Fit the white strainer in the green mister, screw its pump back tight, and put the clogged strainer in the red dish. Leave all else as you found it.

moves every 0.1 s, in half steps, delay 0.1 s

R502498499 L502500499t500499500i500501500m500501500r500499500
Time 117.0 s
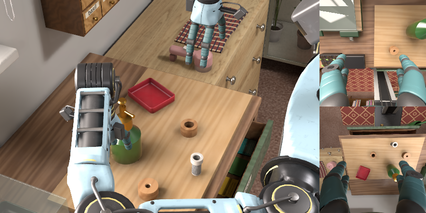C542 R527690518500600500457500410112t519434631i519566631m481566631r481434631e602620526 L469708440500600500543500590112t519566631i519434631m481434631r481566631e478664365

L503504505505508507500t500495500i500505500m500505500r500495500
L505514518511518519500
L508524529518530529500t500495500i500505500m500505500r500495500
R503500498 L509532538523536537500t500496501i500506502m500506502r500494502
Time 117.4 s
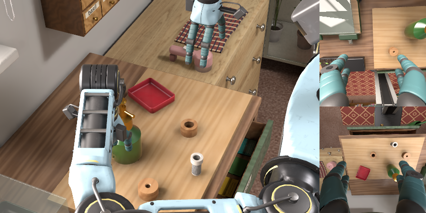C542 R527690518501600500457500410112t519434631i519566631m481566631r481434631e602620526 L469710443492600505550500587106t519561631i519439631m481439631r481561631e478665364

L508536540527542540500t500484503i500525504m500525504r500475504
L509540542532544539500t500492501i500512502m500512502r500488502
L508540540536544538500t500483501i500526501m500526501r500474501
L508542540539544536500t500509498i500488497m500488497r500512497
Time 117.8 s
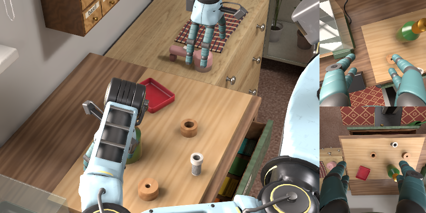C542 R527690518501600500457500410112t519434631i519566631m481566631r481434631e602620526 L470717450474593525569500572077t519549633i519456634m481456634r481544634e479669360

L507542539540544533500t500510498
L507542539543544531500
L507544539544544528500
L507544539546546524500
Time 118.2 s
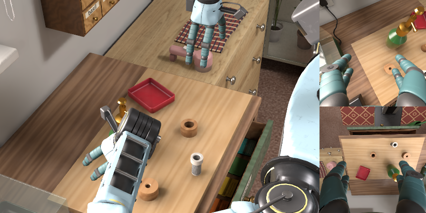C542 R527690518501600500457500410112t519434631i519566631m481566631r481434631e602620526 L470723457468581549583500555098t519558631i519444632m481444632r481557632e480674355

L506546537547546523500
L503546537550544519500
L503548537550544517500
L503550537551544514500
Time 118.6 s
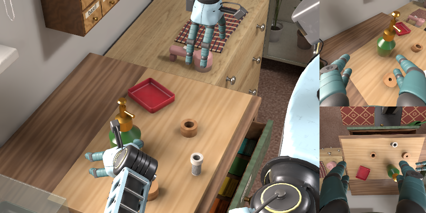C542 R527690518501600500457500410112t519434631i519566631m481566631r481434631e602620526 L471731466477557578596499529101t519559631i519442632m481442632r481559632e484684347

L502552535551544511500
L502552535553544507500
L501548533551542504500e489526551
L500544532547538502500e481516571
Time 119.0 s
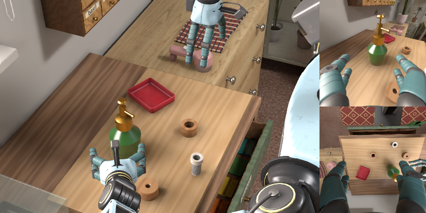C542 R527690518501600500457500410112t519434631i519566631m481566631r481434631e602620526 L472739472497531595600499503101t519559631i519441632m481441632r481559632e485692350

L496530522537528501500e484510565
L496518512
hold
L504500499503502501500
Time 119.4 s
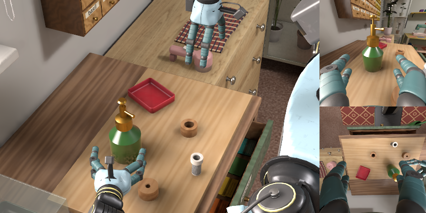C542 R527690518501600500457500410112t519434631i519566631m481566631r481434631e602620526 L472743476509516598600500491101t519559631i519441632m481441632r481559632e483693358

L503498498
L502498499
hold
hold
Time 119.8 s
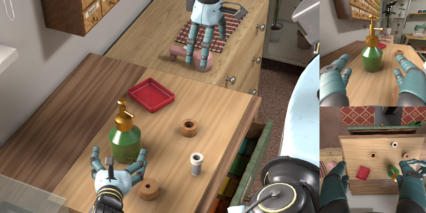C542 R527690518501600500457500410112t519434631i519566631m481566631r481434631e602620526 L472742475509515598600500490101t519559631i519441632m481441632r481559632e483693358

R502496503499502503500
R504490517499508506500
R506482537499514513500
R511474558498522518500
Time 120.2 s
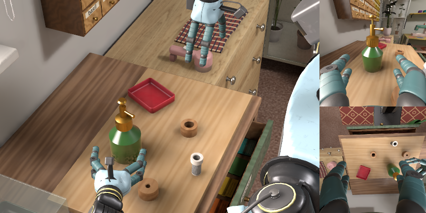C542 R527688520498600500454499411112t519434631i519566631m481566631r481434631e604621527 L472742475509515598600500490101t519559631i519441632m481441632r481559632e483693358

R517470578495530525500
R523470593492536530500e575554528
R527474603487540533500e581574534
R528484604483542536500e576592537
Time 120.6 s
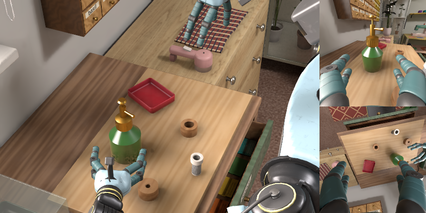C542 R530683535481598497439486422112t519434631i519566631m481566631r481434631e617629531 L472742476509516598600500490101t519559631i519441632m481441632r481559632e483693358

R523500601479542536500e569612540
R509520588473538535500e549628544
R488538567469532533500e523642547
R459552540467522530500e492650549
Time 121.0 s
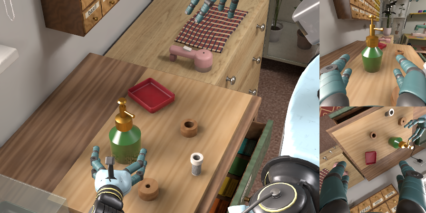C542 R531685550460591489429461441112t519434631i519566631m481566631r481434631e627650538 L472742476509516598600500490101t519559631i519441632m481441632r481559632e483693358

R425558508468512527500e453646549
R391562473466502518500e410644549
R365566435466494507500e373622541
R348562398467484494500e336590530
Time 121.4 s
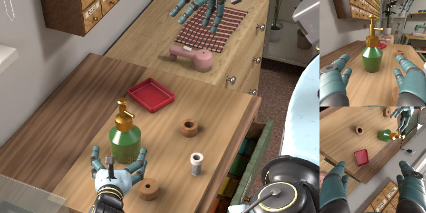C542 R519694551449582475432444453112t519434631i519566631m481566631r481434631e621668545 L472742476509516598600500491101t519559631i519441632m481441632r481559632e483693358

R343556370475478481500e313554514
R355546352486474469500e302522495
R373536347500476461500e304488477
R395524351513478459500e318462460
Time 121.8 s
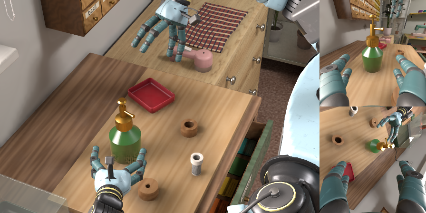C542 R494704530463582457431445453112t519434631i519566631m481566631r481434631e592680548 L472743476509516598600500491101t519559631i519441632m481441632r481559632e483693358

R416514364528480459500e333442444
R434502385537484462500e353432434 Le499500503
R447494408545490469500e377426427
R460486431546496476500e400426425
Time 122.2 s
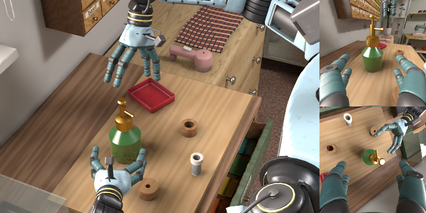C542 R479706507490595470427473437112t519434631i519566631m481566631r481434631e559670537 L472742476509516598600500491101t519559631i519441632m481441632r481559632e483693358

R470482450546498483500e423430429
R479480466540500487500e443444438
R485480479533502492500e461456449
R491484487524502496500e472470463
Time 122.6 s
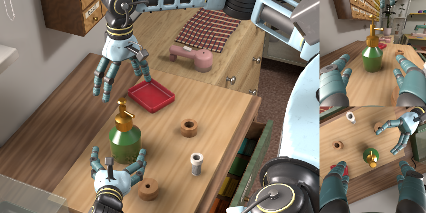C542 R475704501500600494426495433112t519434631i519566631m481566631r481434631e548660527 L472742475509515598600500490101t519559631i519441632m481441632r481559632e483693358

hold
R499494498
hold
R503498501
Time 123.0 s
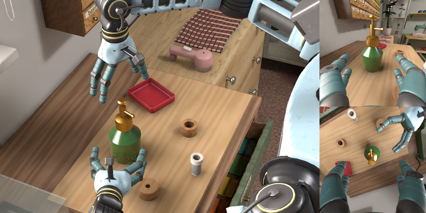C542 R474703500500600500425500433112t519434631i519566631m481566631r481434631e546657524 L472742475509515598600500490101t519559631i519441632m481441632r481559632e483693358

hold
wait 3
R506498498
hold
hold
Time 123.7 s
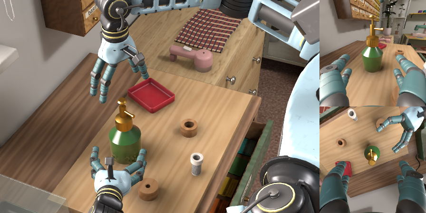C542 R474703500500600500425500433112t519434631i519566631m481566631r481434631e546657525 L472742475509516598600500490101t519559631i519441632m481441632r481559632e483693358

hold
hold
R501518502500502500500t500512500i500488500m500488500r500512500 L503506512
R501538502500504500500 L504514527
R501560504500506500500t500511500i500489500m500489500r500511500 L506522544
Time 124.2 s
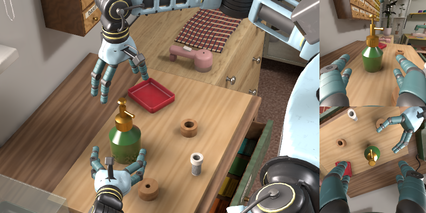C542 R474705500500600500425500434099t519443632i519558632m481558632r481442632e546658525 L472743477510515598600500490101t519559631i519441632m481441632r481559632e483694360

R501572504500506500500t500510499i500490499m500490499r500510499 L508528555
R501578504501506502500t500511500i500489500m500489500r500511500 L510530561
R503582501t500511500i500489500m500489500r500511500 L510528564
R503582501t500501500i500495500m500495500r500505500 L509524566
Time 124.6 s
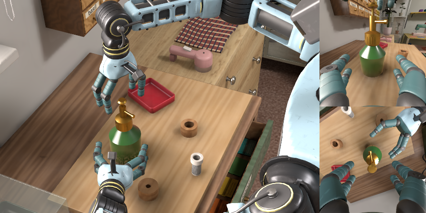C542 R474718501500600500423500437075t519455631i519546631m481546631r481454631e546664526 L473748487510515598600500490101t519559631i519441632m481441632r481559632e484699370

R503580501500502500500t500509500i500486500m500486500r500514500 L509520566
R504574499t500504500i500497500m500496500r500503500 L507514560
R503562498i500496500m500496500r500504500 L507510549
R503540498t500509499i500487498m500487498r500513498 L506506530
